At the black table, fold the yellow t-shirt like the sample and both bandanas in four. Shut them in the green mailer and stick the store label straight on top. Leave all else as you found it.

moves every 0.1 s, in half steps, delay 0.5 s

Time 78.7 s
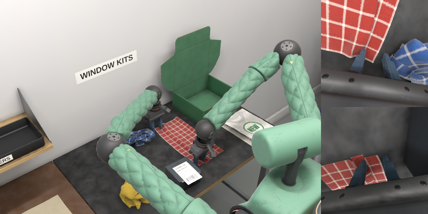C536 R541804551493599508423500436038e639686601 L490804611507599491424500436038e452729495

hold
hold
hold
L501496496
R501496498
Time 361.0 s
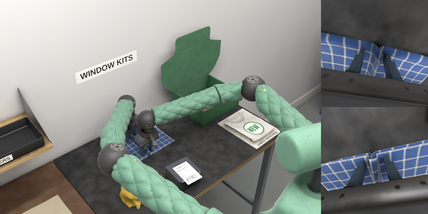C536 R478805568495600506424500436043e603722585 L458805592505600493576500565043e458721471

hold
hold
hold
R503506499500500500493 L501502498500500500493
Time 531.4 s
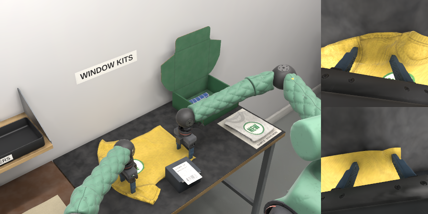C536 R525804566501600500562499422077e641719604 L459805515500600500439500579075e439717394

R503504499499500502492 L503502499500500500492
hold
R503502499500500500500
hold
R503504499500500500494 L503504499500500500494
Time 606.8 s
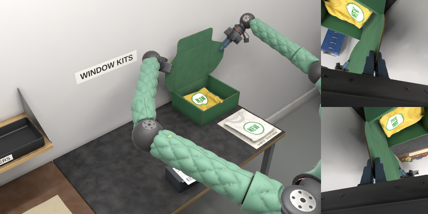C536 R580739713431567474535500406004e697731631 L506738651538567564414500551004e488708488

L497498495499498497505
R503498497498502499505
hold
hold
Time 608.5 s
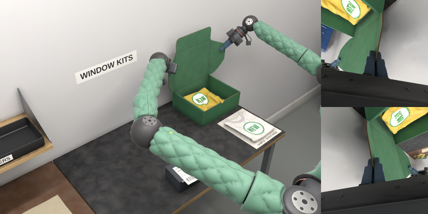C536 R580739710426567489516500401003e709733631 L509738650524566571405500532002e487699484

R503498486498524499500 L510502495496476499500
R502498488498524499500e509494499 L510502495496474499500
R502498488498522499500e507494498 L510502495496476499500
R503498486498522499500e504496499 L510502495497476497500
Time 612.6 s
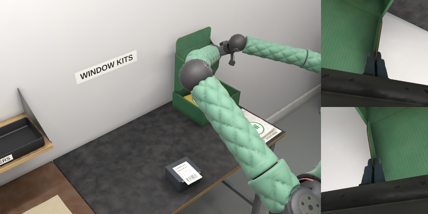C536 R573739694463567565413500451003e714724630 L526738655442567546437500422002e530661511

R511506478512498508500 L517512480510504509500
R511506478512496508500 L516512482510502509500e496520511
R511506478510496508500 L516512482510502509500e491528514
R511508478510498508500 L516512482510502509500e487534513
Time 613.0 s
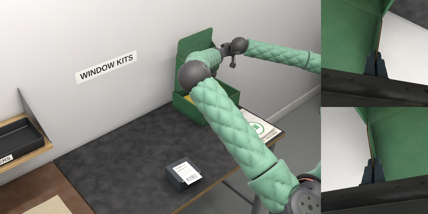C536 R574740692460561569413498451003e718726630 L528740653439561551437502422002e528661510

R511508478512498508500 L518512483510502509500e487536513
R511508478511498510500 L516514482510502509500e495530515
R511508480511498510500 L518514483511502510500
R511508480512498508500 L516514482510502509500
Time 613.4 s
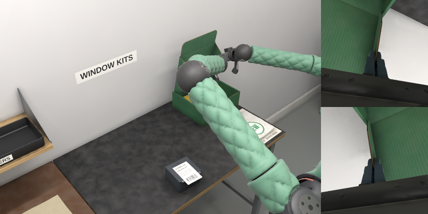C536 R577742689456553573413497450003e724730628 L531742650436552556436503423002e526661509

R509510480512496508500e516518495 L516514484510502509500
R508510482512496508500e516518495 L516516484511502510500e498530518
R508512482512496508500e515520494 L516516484511502510500e492538518
R508512482514496509500 L514518484511504512500e485546518
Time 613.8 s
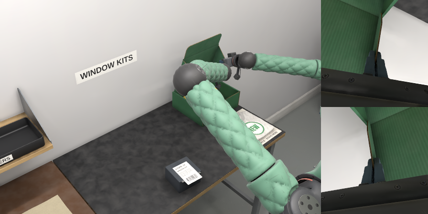C536 R579745686453543577413495450003e730734627 L533745647432543560436505424002e525664509

R508512482512496508500 L514516484509504511500e486546516
R508512482512496508500 L514518484510504509500e494540519
R510514482514496509500 L513518485510504509500
R509514484514496509500 L513518487509504511500e499536521
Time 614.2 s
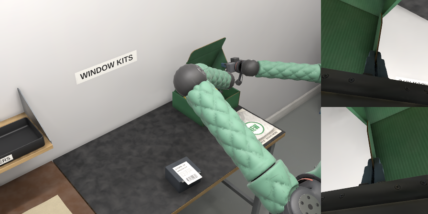C536 R582748683450533580414493449003e734737625 L536748644430532563435507424002e524666510

R509514484514496509500 L513518485509504511500e492546518
R507512485515494507500 L511518487509504511500e488550517
R507514485515494507500 L509518486509504511500e486552516
R507514485515494507500 L509518486508506513500e487552515
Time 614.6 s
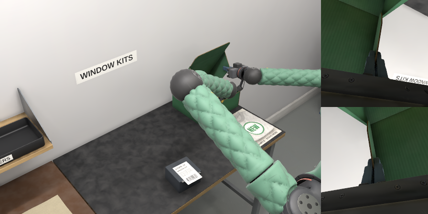C536 R584752681447522582415492448003e739742624 L538751641429522567433508426002e522671512

R506514487513494506500 L511518487509506511500e489552515
R506510489511494506500 L510516489508504509500e489550513
R503506491508496503500 L509510490504502508500e490546511
R501502492506498502500 L506506494503502505500
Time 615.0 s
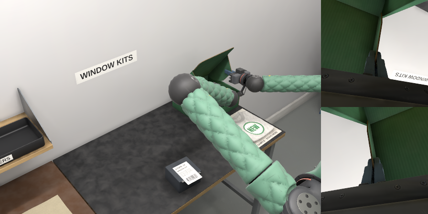C536 R587756679444509583417492445003e742746622 L539756639429509570431508428002e519678513

R498498493
hold
hold
hold
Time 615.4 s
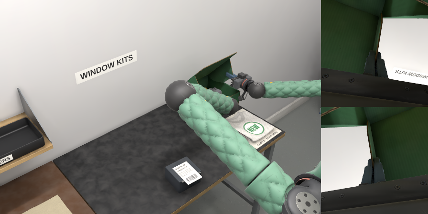C536 R588759678442502582418493443003e745750620 L540759637430501571429507430002e516685514

R499494496501496498510 L501498498497504501500
R499494496503494497500
R501494496503494497500 L499498496497506503500
R503496499506494496511 L497500495496508505500
R504496501506492496500 L496498494496508505500e491514497
R503496499503492497506 L497498495497506503500e488522498
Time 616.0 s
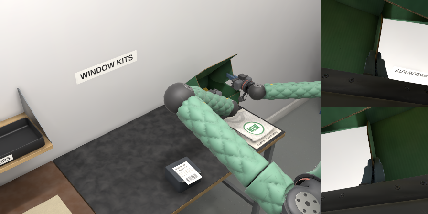C536 R588759677442501582419493442003e745750620 L540759637430501571429507430002e516686514

R503496497503494497500 L499498496497504501500
R508494490503496497503 L499498496497504501500
R523494474
R537492459500500500503
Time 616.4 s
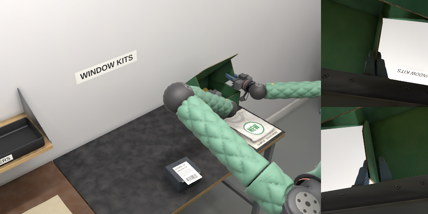C536 R588759677439501579421497439022e747749619 L540759636433500574426503433002e514685512

R544492449e537494485
R540492448501498498503e539484485
R533488456494492492500
R528482461487484483503 L501498498
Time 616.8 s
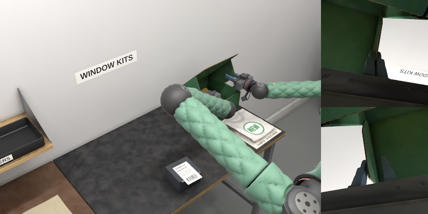C536 R590759677436500577423499436031e751748618 L540759636435500576424500435002e513685511

R521472461484480478500
R518464458482478477504
R514456458482478477500
R510454457482478477503
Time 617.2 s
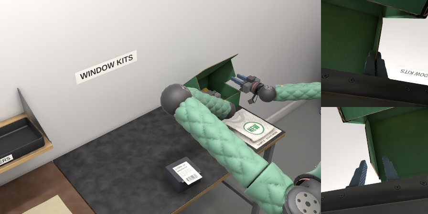C536 R598758667435501576424500435037e760744614 L540759636435500576424500435002e513685511

R505452460483478475500
R502450463483478475503
R498452468483478475500
R492454472482478477500
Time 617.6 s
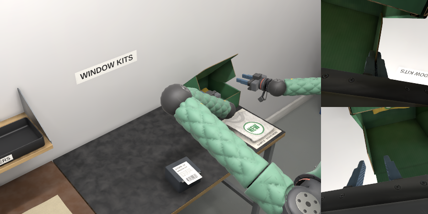C536 R603752659427520565434502425044e769735610 L540759636435500576424500435002e513686511

R487458477487478477500
R485460480491476476504
R483458482496474475500e459472522
R484460484497476476500e455470523
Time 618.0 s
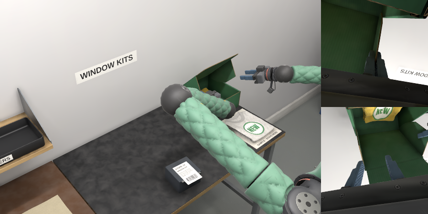C536 R604742651423542548448502415050e771727609 L540759636435500576424500435002e513686511

R489472488499484485500
hold
hold
hold
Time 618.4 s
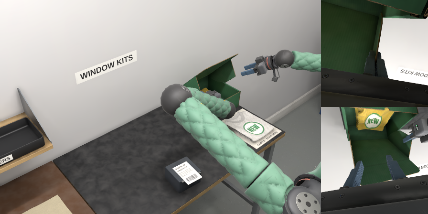C536 R601735648424556533461503408054e765721612 L540759636435500576424500435002e513686511

R490480491499490489503
R482464485498480480505
R475454481497474476500
R478456482496474473500
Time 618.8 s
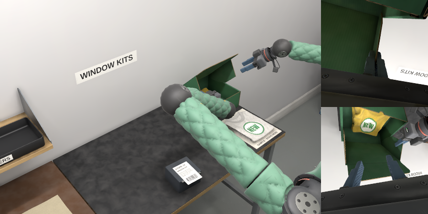C536 R600731646427563526470505405054e762718614 L540759636435500576424500435002e513686511

R478458482496474473500
R478460482497474476504
R477464482497474476500
R478466482497474476500e426466520
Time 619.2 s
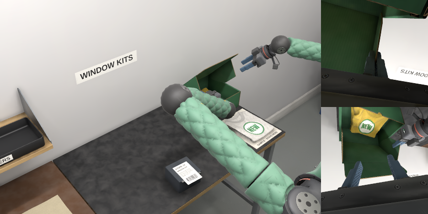C536 R597727645431569519480506402059e755715617 L540759636435500576424500435002e513686511

R477470482497474476500
R476476484498474474503
R475482486500476475500
R473484487504474476500
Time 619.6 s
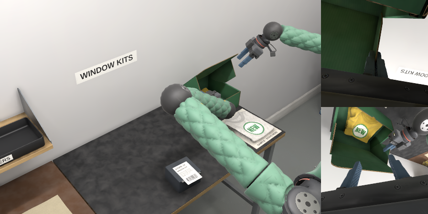C536 R592718642444582503502505400063e742709622 L540759636435500576424500435002e513686511

R468486494507474479500
R460488499509474480500
R454490506511474478500
R450492511511472478500e400472503
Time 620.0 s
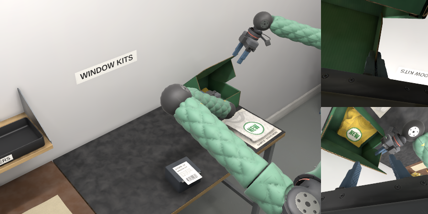C536 R587714639460591492521501402066e728702625 L540759636435500576424500435002e513686511

R449492515511472478500
R452492518511474480500
R456496519511476480500
R460500520509480484500
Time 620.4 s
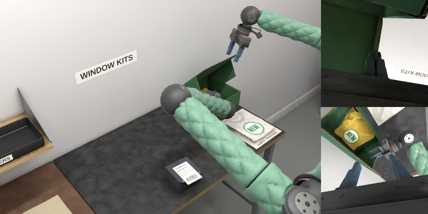C536 R581712639473596491537501407066e712696627 L540759636435500576424500435002e513685511

R461508521511484487500
R465518522509488490500
R473522518506492494500e449504496
R481516513504494495500
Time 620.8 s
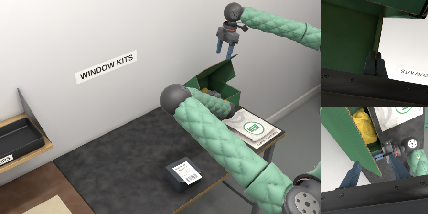C536 R571711643490599494555500416066e694691626 L540759636436500576424500436002e513685511

R490506505
hold
R501496498
hold
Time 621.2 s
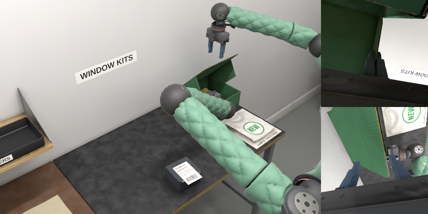C536 R563714648499600499564499423066e684689625 L540759636435500576424500435002e513685511

R499496497
R496502499
R495506503502500501503
R496512505
